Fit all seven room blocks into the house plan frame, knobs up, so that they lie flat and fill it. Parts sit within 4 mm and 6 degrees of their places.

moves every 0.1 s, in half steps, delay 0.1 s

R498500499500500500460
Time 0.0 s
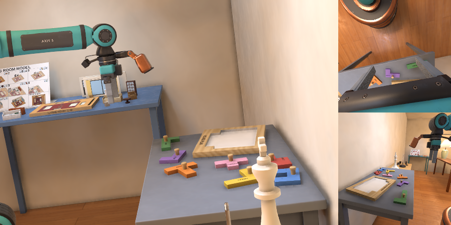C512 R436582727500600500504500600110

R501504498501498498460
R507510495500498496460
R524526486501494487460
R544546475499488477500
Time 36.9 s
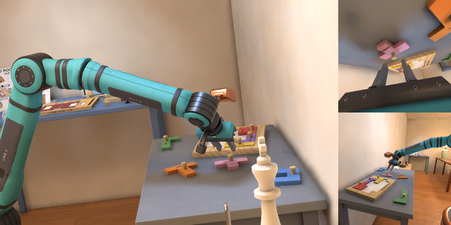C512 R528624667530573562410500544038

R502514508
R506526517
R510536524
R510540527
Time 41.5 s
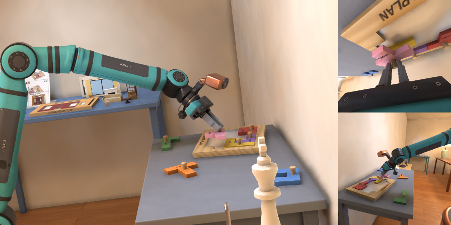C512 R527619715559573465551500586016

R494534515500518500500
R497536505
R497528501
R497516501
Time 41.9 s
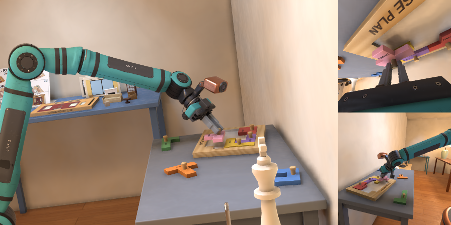C512 R527623719554573458562500578016

hold
hold
hold
hold
hold
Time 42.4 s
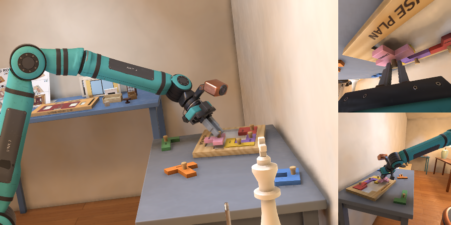C512 R527625719554573457562500578016

R499500497
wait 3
R498502499
R499506497
R498514496
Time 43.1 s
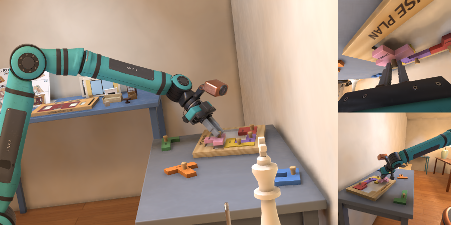C512 R527625719554573457562500578016

R498520496
R498524499
R498524499498502499500
hold
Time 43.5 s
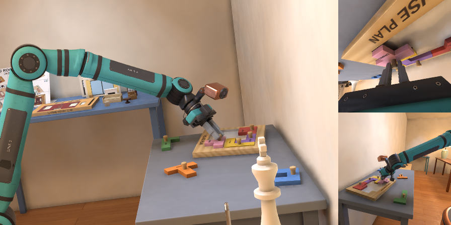C512 R527628718554573457562500578016

R499510497
hold
hold
hold
R498500499500500500521
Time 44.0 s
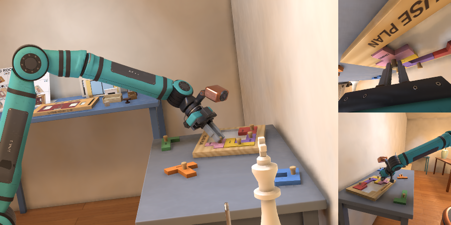C512 R527630718554572457563500578016

hold
hold
hold
R498498499
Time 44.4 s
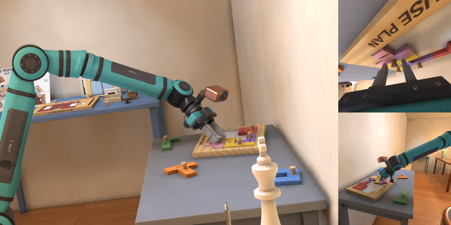C512 R527630718554572457563500578037

R496490500
R494478499
R497464485500496500500
R505456464500492500500
R519462430498486499500
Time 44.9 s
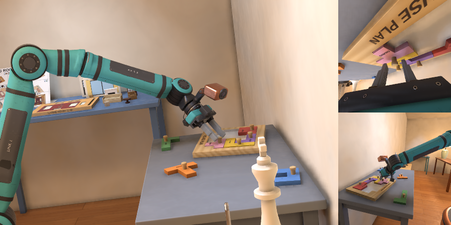C512 R526627718554572457563500578037

R533474401499480497500
R545488380498476496500
R551494370498476496500
R552498368498476495500
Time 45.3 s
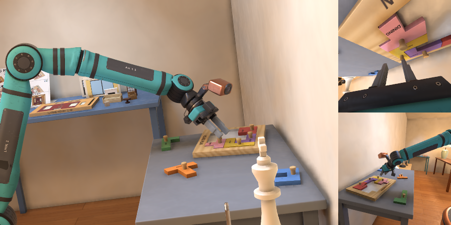C512 R530623707557572461557500582037

R552498368498476495500
R552498368498474495500
R552498368498474495500
R552500368498474495500
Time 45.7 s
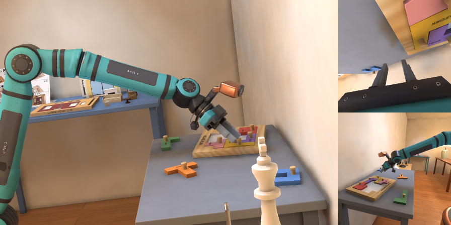C512 R539622684564570469543500590037

R552500368498476495500
R552498368498476495500
R552498368498476495500
R552498368498474495500
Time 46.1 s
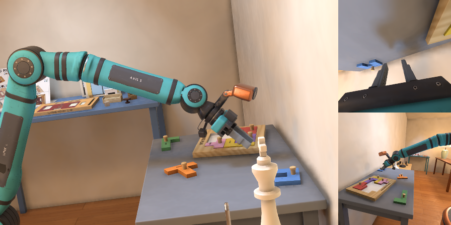C512 R548622663569569478530500595037

R552498368498474495500
R551502370498474495500
R551504373498476495500
R547508380498476495500
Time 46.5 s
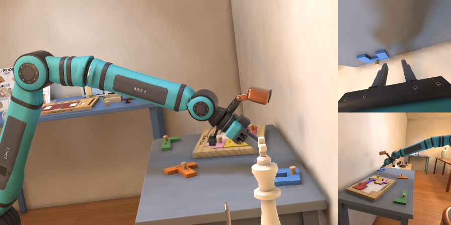C512 R556622642573567488516500599037

R542508393500478496500
R532506419499484497500
R520504449499490497500
R509500475
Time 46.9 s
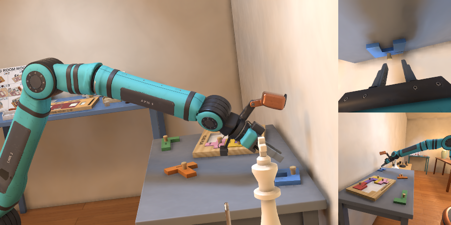C512 R563624624575566497504500600037

hold
hold
hold
hold
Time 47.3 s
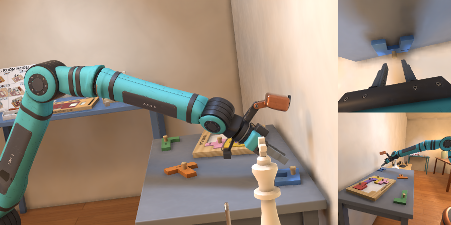C512 R565624621576566498502500600037

hold
hold
R498498503
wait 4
R502506501
R508512502500498500500
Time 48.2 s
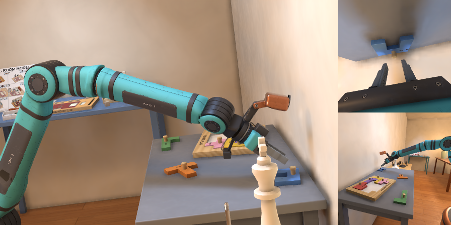C512 R565624621576565498502500600037

R517526503
R521534503
R526540503
R525538500
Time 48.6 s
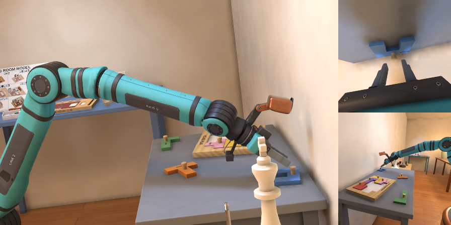C512 R566626621576566499502500600037

R521528500
R512518500
hold
hold
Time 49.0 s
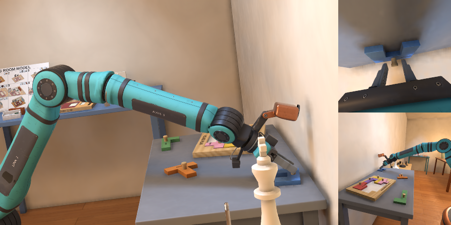C512 R570632621576566499501500600037

hold
hold
R499500502500500500463
hold
hold
